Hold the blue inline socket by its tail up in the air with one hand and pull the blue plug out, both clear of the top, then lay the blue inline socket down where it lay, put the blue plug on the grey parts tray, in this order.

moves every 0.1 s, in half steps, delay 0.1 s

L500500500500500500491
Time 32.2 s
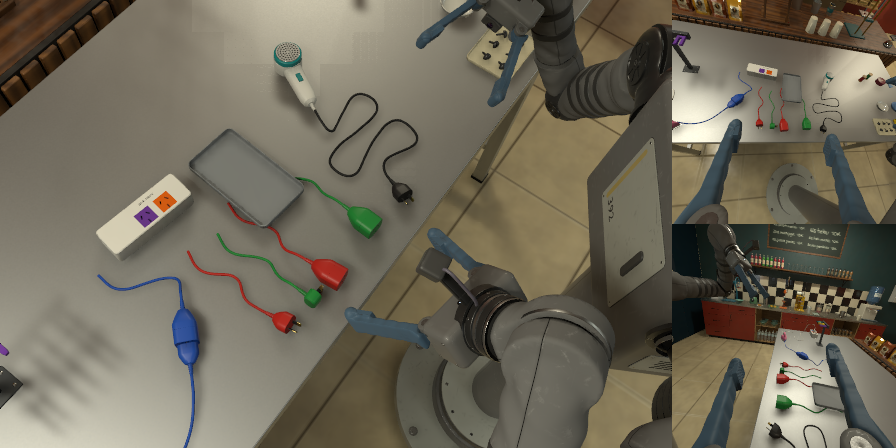C565 R550698409442511419420471553124e625764449 L522685323458573553572492569124e542687222

L490510503496500500500
L474526506490502499482
L451548511480504497500
L431568516470508496485
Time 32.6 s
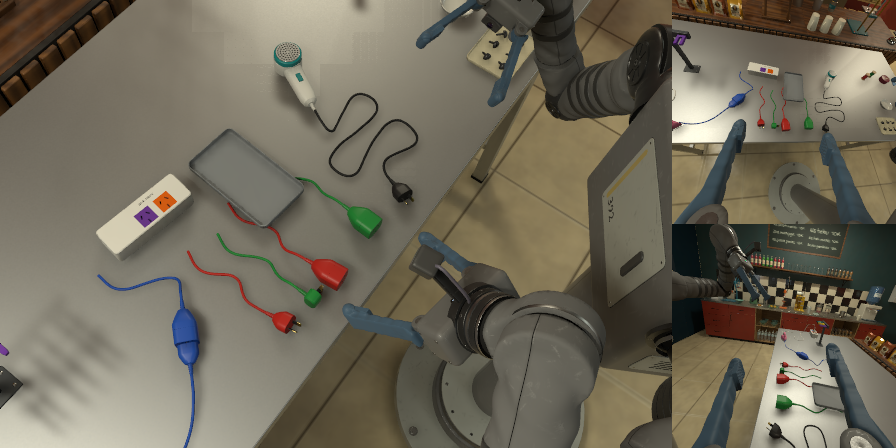C565 R551698409442511419420471553124e625764449 L518688324459576550573494569106e541687223

L413584521462510494500
L401596524458512495491
L395602526454514495500
L391606527452514495491
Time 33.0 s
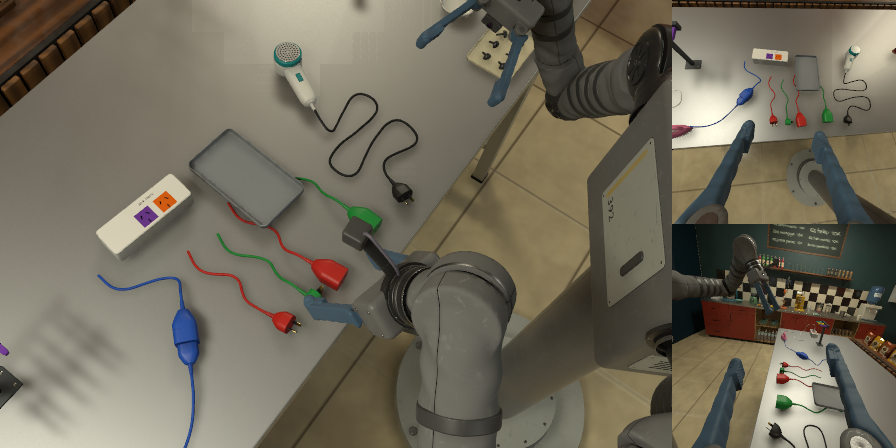C565 R550698409442512419420470553124e625764449 L505700327464586537576505564089e536685229

L391606527450516495500
L391606525450516495491
L391606525450516495500
L391606525450516495491
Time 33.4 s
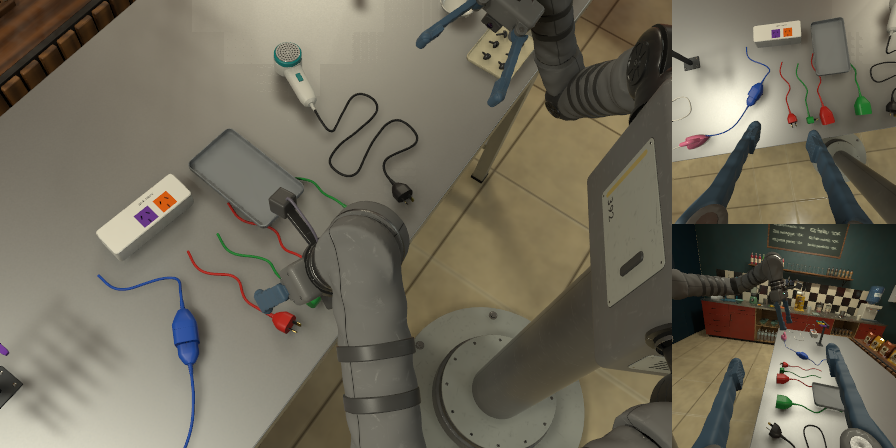C565 R550698409442512419420470553124e625764449 L488718332470594515583518554071e528681243

L391604525448516495500
L391604525447518493500e463496647
L393600525447516493500
L397598526449516493500
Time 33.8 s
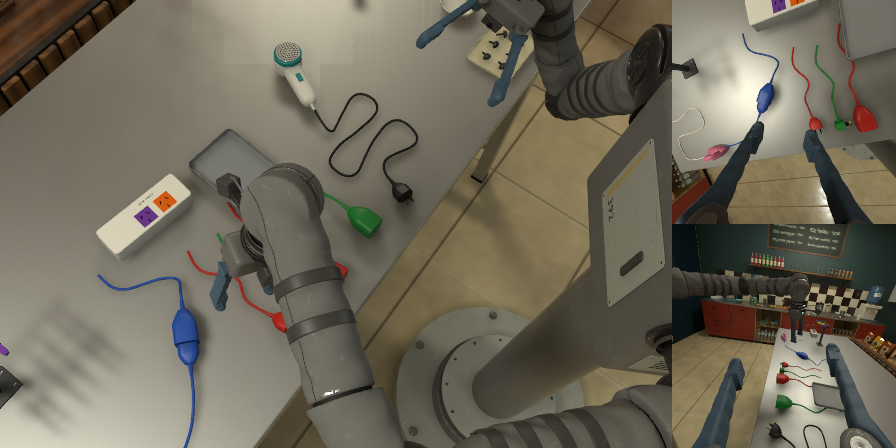C565 R550698409442512419420470553124e625764449 L470735336476596489588527539062e521678263

L407588524454514495500e495510673
L419576521460512494500e506518668
L433560516468508496500
L447546513474506498500
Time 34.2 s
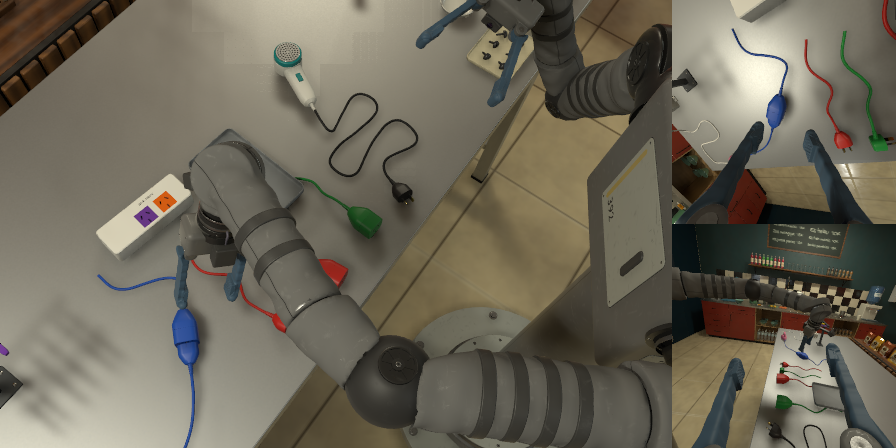C565 R550698409442512419420471553124e625764449 L454751339480591464592530524062e519681298

L463530510482506499500
hold
L490506505496502502500
hold
